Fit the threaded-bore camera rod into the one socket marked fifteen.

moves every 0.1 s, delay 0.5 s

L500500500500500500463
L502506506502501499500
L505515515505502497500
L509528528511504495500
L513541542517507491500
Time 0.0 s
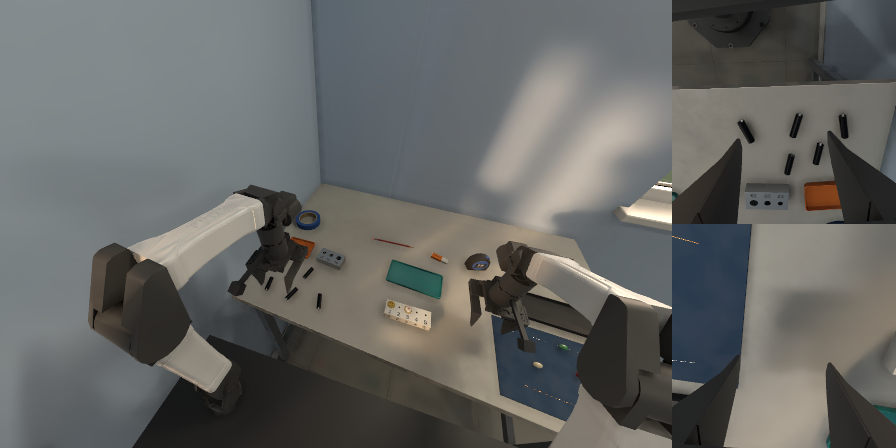C543 R607662319501600501404500528075 L462634333501600500404501529075

L516547553522509489500
L519548561526510486500
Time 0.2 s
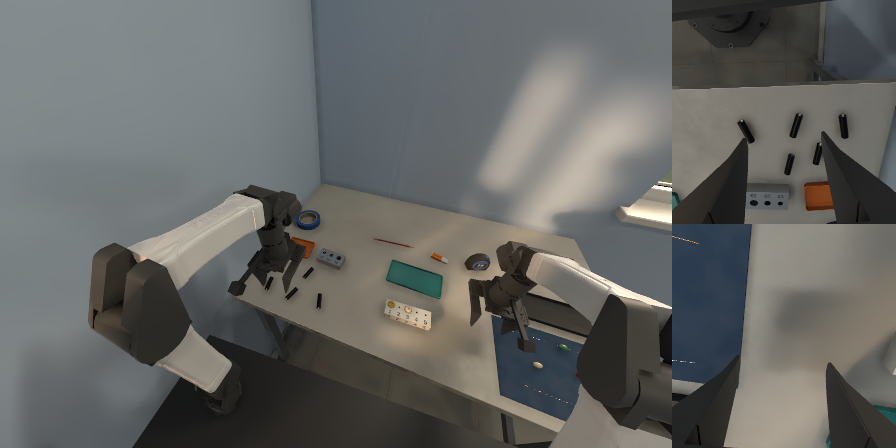C543 R607662319501600501404500528075 L462634333501600500404501529053

L522545564529511485500
L524540563531512484500
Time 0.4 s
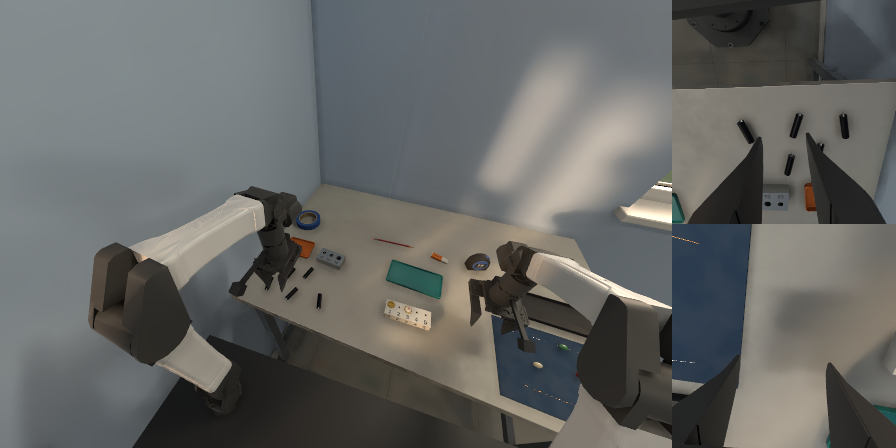C543 R607662319501600501404500528075 L462636334501600501404501529038

L524536561532512484500
L523532559532512484500
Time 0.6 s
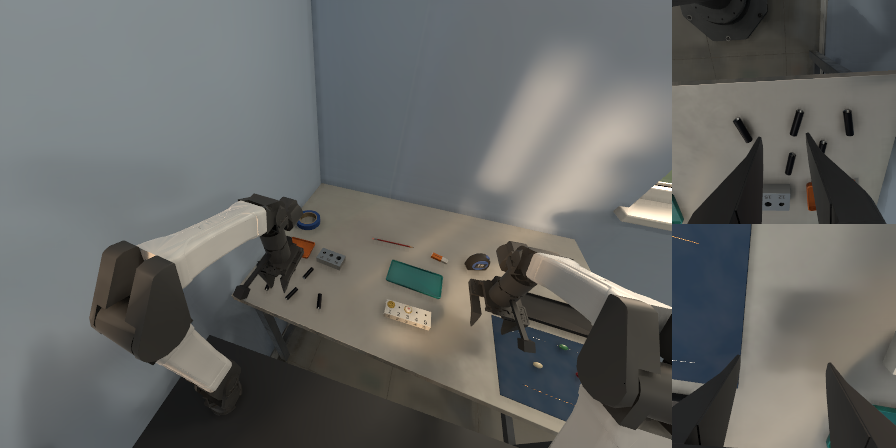C543 R607662319501600501404500528075 L463644338505600507405502532038

L521528556533512484500
L520523553533512484500
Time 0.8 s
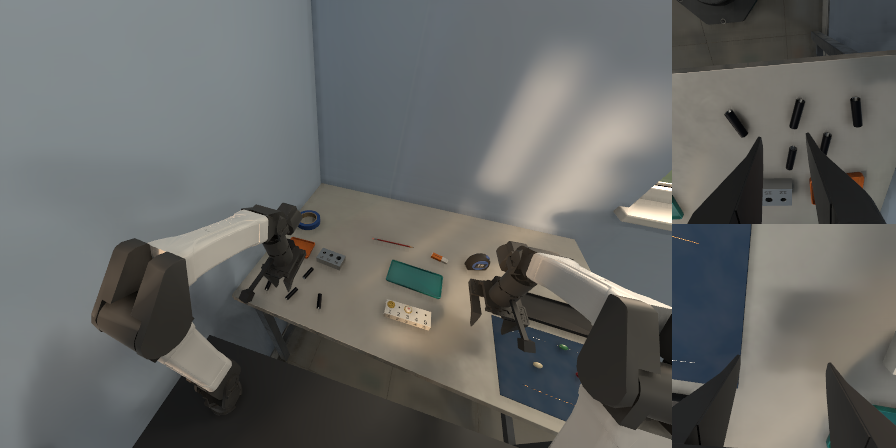C543 R607662319501600501404500528075 L464650343508599513406503535038

L520516548531512485500
L519509545528510486500
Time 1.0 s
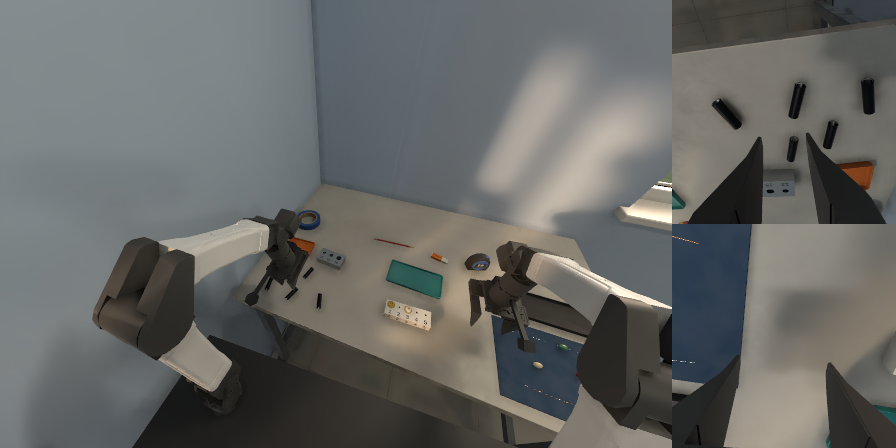C543 R607662319501600501404500528075 L466658350517595526409505541038

L518504541524508489500
L515503535518506492500
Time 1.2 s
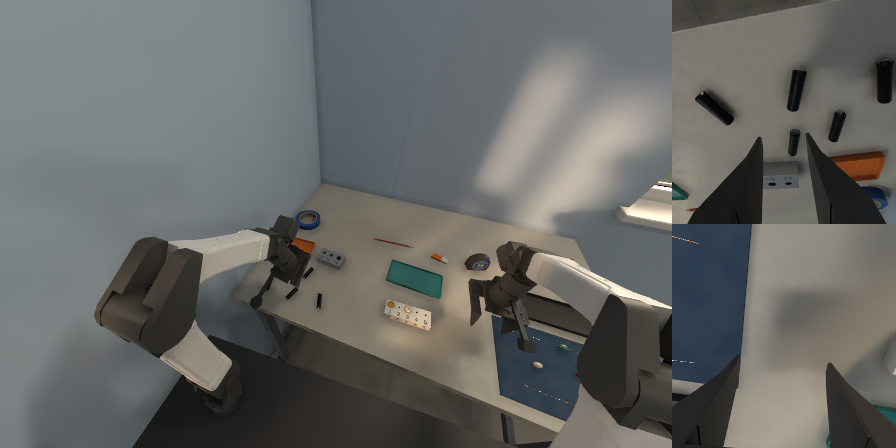C543 R607662319501600501404500528075 L468663354522592533410505544038

L513501528
L509499521
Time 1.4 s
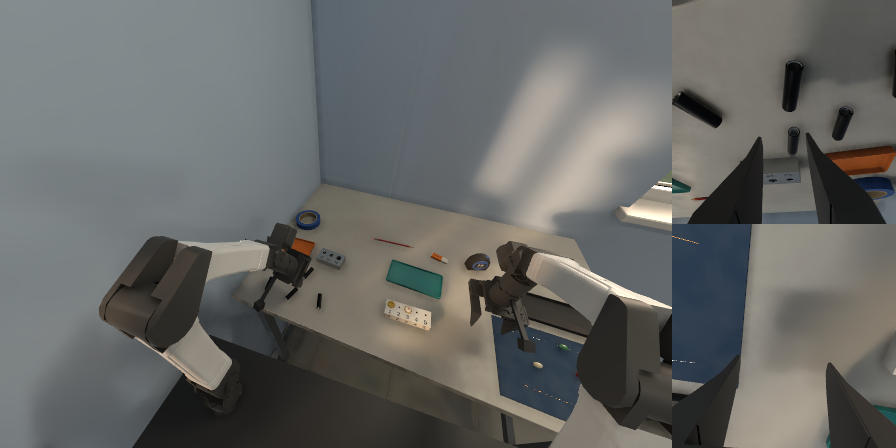C543 R607662319501600501404500528075 L469669358529586542413506548038

L507498514
hold
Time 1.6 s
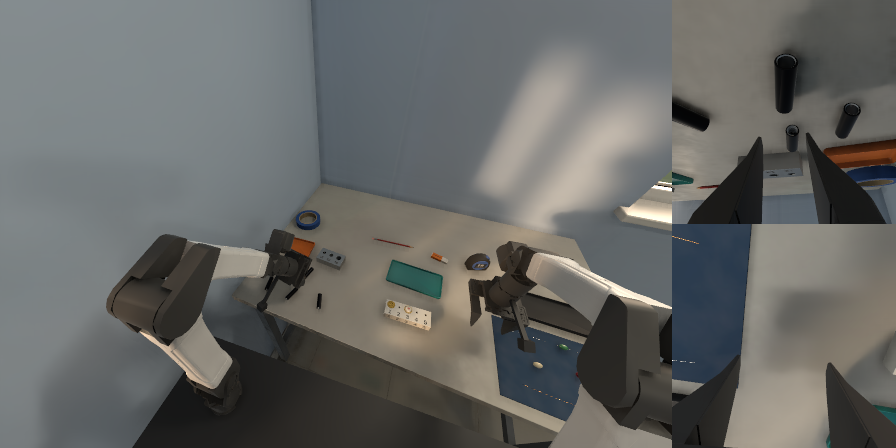C543 R607662319501600501404500528075 L471672363535580549415505552038

hold
hold
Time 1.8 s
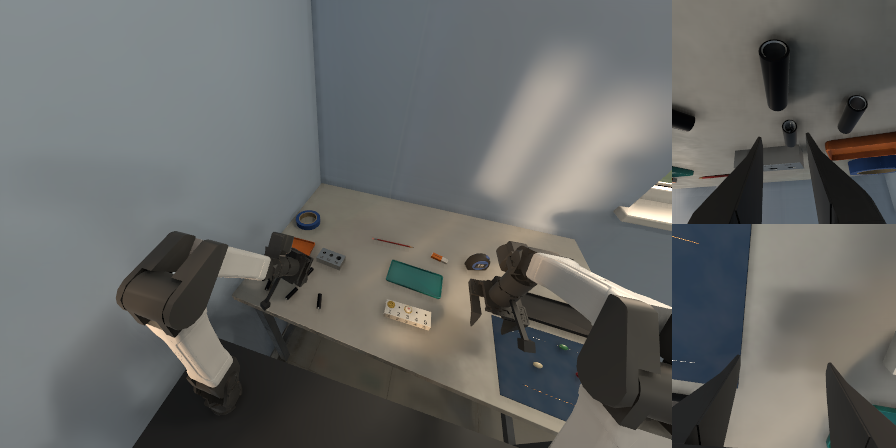C543 R607662319501600501404500528075 L472673367539575554416504555038

L502499504
L503503505502501500500
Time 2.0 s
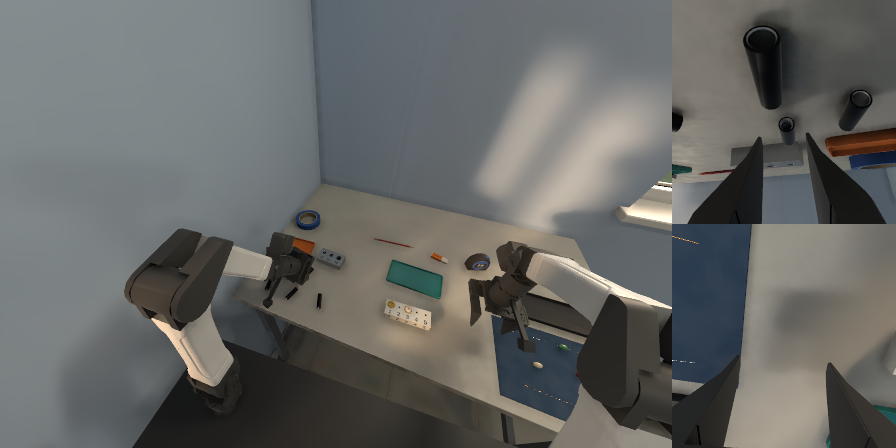C543 R607662319501600501404500528075 L473674369540573556417503555038

L504507506
L504510507503500501500
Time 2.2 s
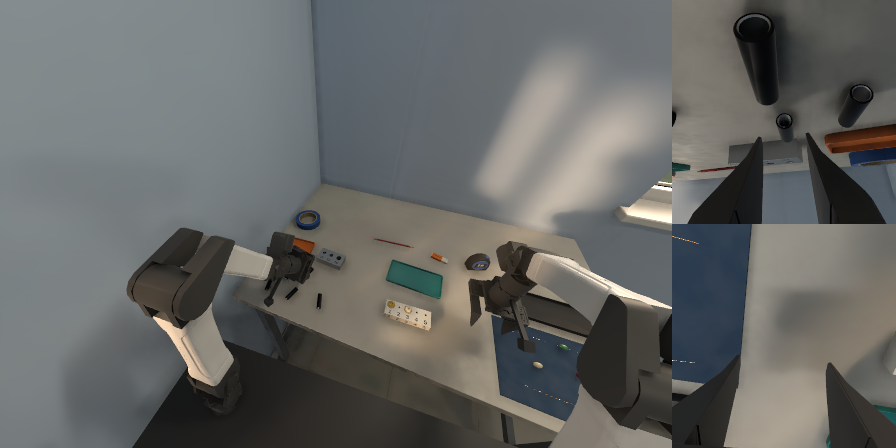C543 R607662319501600501404500528075 L474673370540572556417503556038

L503510508503499501492
L503508508504499501500
L501505508
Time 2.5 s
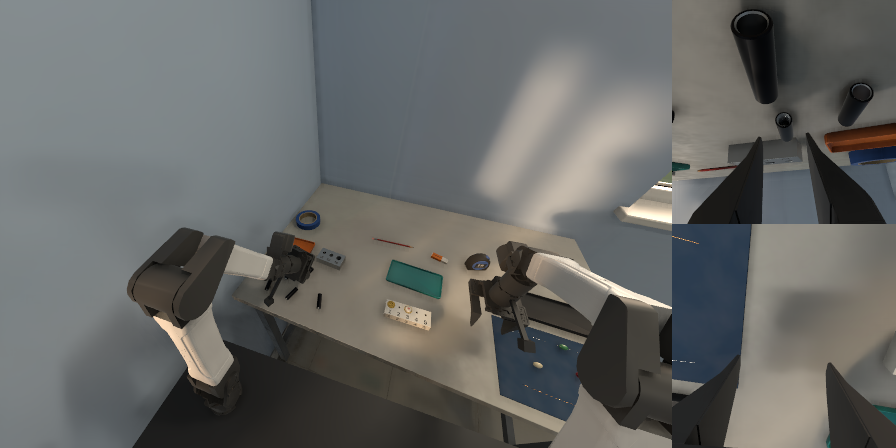C543 R607662319501600501404500528075 L474673371540572557417503556038

L500503506
hold
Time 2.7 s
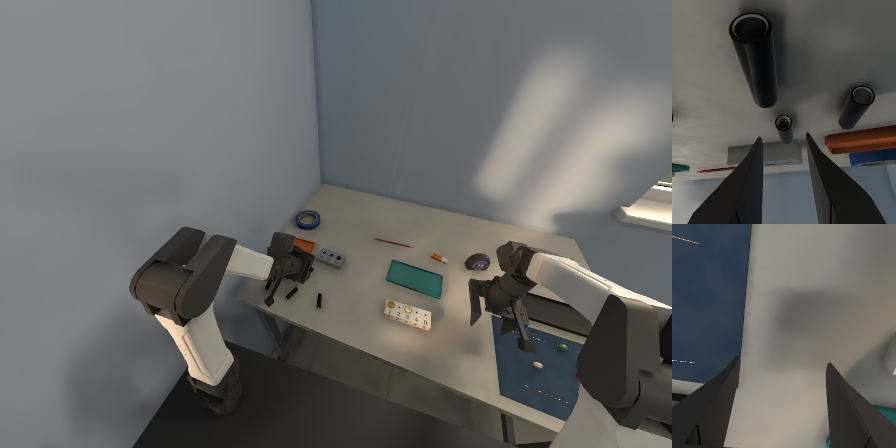C543 R607662319501600501404500528075 L474674371540572556417503556038

L500500504
L500500503501500500470
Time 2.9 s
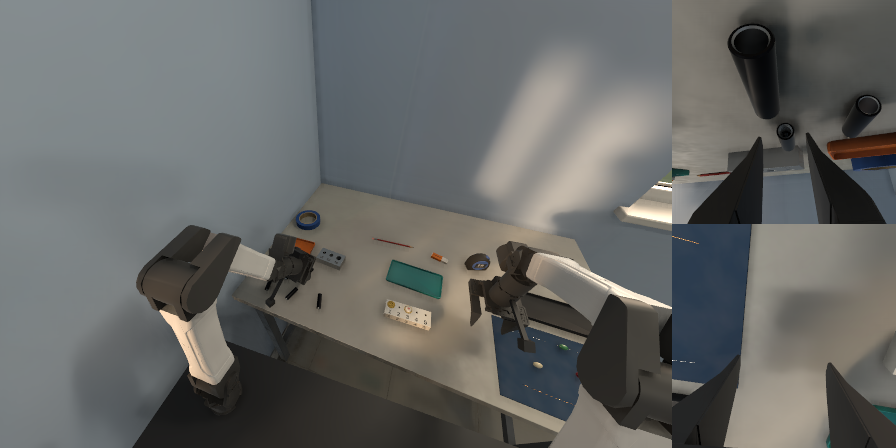C543 R607662319501600501404500528075 L475676371540572556417502556031

hold
hold
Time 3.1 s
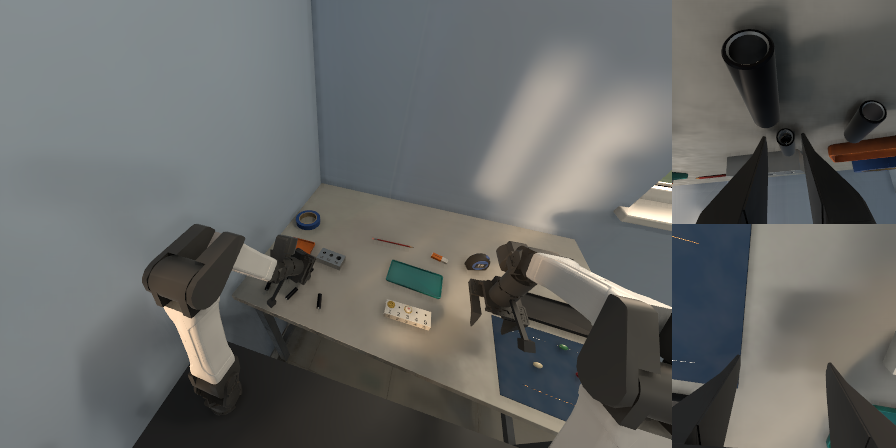C543 R607662319501600501404500528075 L475678372540572557417501556030

hold
hold
